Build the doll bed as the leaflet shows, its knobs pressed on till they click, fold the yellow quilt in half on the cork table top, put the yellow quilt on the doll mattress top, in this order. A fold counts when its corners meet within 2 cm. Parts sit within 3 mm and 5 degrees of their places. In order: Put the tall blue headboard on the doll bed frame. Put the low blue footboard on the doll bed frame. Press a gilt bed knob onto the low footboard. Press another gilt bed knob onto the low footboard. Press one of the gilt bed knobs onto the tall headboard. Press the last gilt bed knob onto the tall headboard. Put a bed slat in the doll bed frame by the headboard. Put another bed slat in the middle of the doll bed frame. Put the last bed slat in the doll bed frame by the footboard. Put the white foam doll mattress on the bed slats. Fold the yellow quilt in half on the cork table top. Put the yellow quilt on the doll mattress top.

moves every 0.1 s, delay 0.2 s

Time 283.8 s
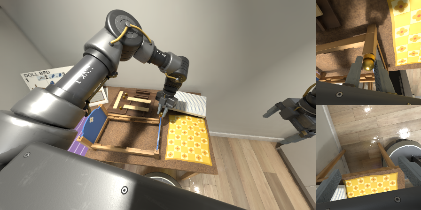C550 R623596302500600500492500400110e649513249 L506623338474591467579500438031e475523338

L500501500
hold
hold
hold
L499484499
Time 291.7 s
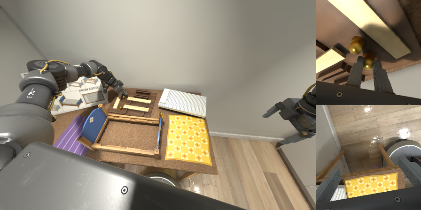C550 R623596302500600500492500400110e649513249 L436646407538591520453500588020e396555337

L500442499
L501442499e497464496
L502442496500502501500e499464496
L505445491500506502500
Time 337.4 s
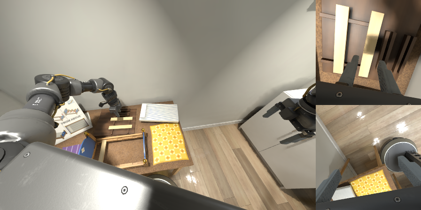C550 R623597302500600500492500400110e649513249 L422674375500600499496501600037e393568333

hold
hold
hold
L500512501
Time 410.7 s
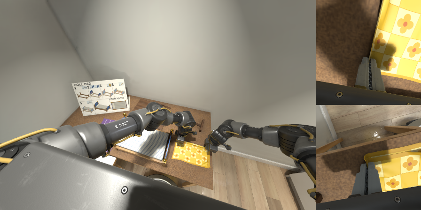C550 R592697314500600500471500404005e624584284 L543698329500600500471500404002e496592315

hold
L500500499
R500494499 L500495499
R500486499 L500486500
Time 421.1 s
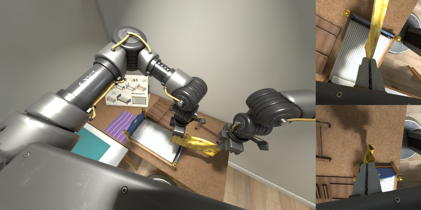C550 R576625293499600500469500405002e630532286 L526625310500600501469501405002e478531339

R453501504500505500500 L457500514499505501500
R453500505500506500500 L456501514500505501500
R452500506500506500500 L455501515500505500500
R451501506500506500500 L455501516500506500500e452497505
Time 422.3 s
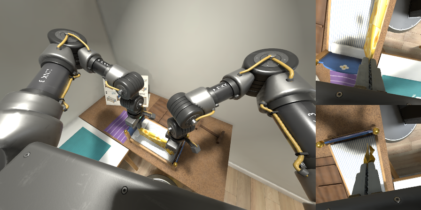C550 R520632295500600500450500414002e573537314 L474632322500600500450500414002e426535346

R503524502 L503523502
R511521518 L510521518
R516520527 L515520527
R516521527 L517521527
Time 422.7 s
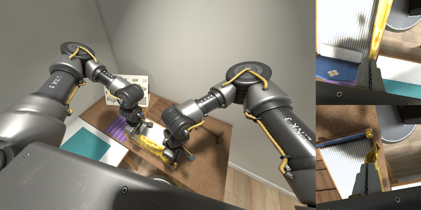C550 R518642292500600500450500414002e567546315 L473642319500600500449500414002e427545348

R515523524 L516523525
R513524522 L513525522e510516500
R513526522 L512526521e512515500
R512527522 L512526521
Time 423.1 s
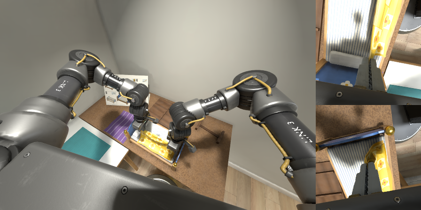C550 R524651303500600500450500414002e576552314 L479651330500600499450499414002e428551347

R513526521 L512525521
R512524520 L512525520
R511522518e506512497 L511522519
R511520517e503509498 L510520517
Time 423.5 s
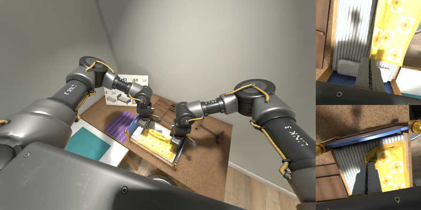C550 R530662312500600500450500414002e581559312 L484662338500600499449499414002e434558347

R510519517 L510519517
R510518517 L510518517
R509517516 L510517516
R509516514 L509515514
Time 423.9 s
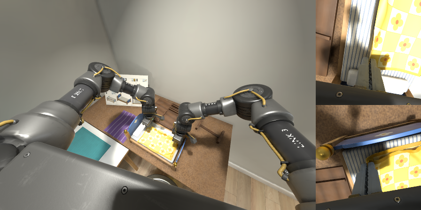C550 R534670319500600500450500414002e583564311 L489670346500600499449499414002e439564347

R506510509 L505509509
hold
L500500500
hold
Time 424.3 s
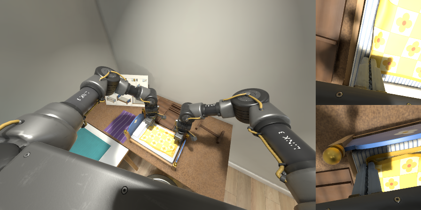C550 R537675324500600500450500414002e583568310 L491675351500600499450500414002e443568346

hold
hold
hold
L501500500
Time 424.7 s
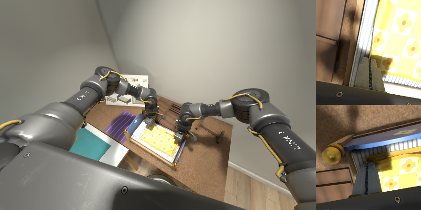C550 R537675324500600500450500414002e583568310 L491676351500600500450500414002e443568346

hold
L501500500
hold
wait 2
R500500500500500500524 L500500500500500500524
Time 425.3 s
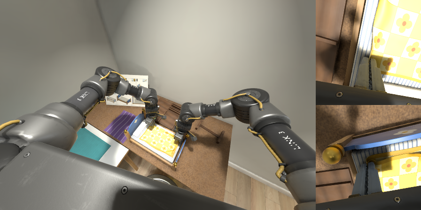C550 R537675324500600500450500414002e583568310 L492676351500600500450500414002e444568346

hold
hold
hold
hold
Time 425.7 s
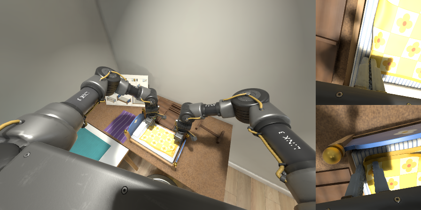C550 R537675324500600500450500414025e583568310 L492676351500600500450500414009e444568346

hold
R499495500 L500495500
R499487500500501500500 L499486500501501500500
R499477501 L498476500
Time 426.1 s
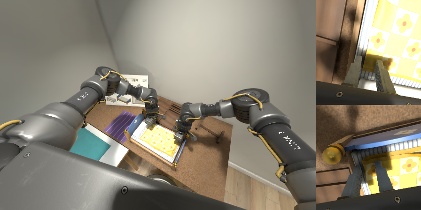C550 R537675324500600500450500414026e583568310 L492675351500600500450500414026e444568346

R500471500 L498471500
R500463500e503472504 L500463500
R500453500e504462504 L500453500
R500451500 L500451500
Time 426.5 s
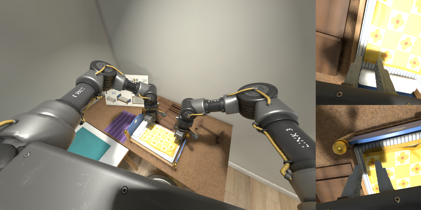C550 R537666324500600500449500414026e585562311 L491665351500600501449501414026e441562347

R500460499499500500500 L500460500
R500474499 L500474499
R500488500 L500488500
hold
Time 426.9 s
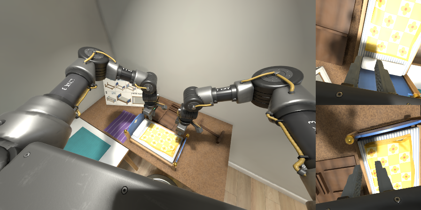C550 R537647324500600500449500414026e587548312 L491647351500600501449501414026e438549348

hold
hold
hold
hold
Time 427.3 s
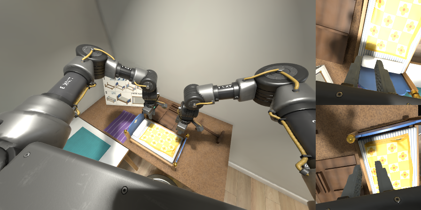C550 R537646324500600500449500414026e588546312 L491646351500600501449501414026e438547348

hold
R501501500 L500500499
hold
hold
hold
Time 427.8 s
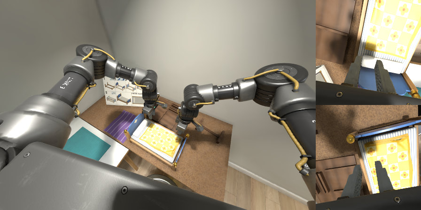C550 R537646324500600500449500414026e588546312 L491646351500600501449501414026e438547348

hold
hold
hold
hold
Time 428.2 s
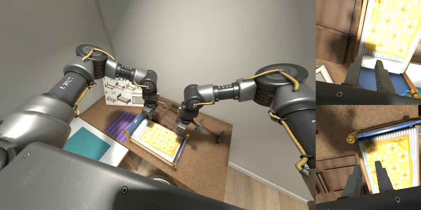C550 R537646324500600500449500414026e588546312 L491646351500600501449500414026e438547348

hold
hold
hold
hold
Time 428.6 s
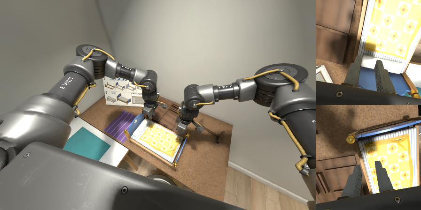C550 R537646324500600500449500414026e588546312 L491646351500600501449500414026e438547348

done
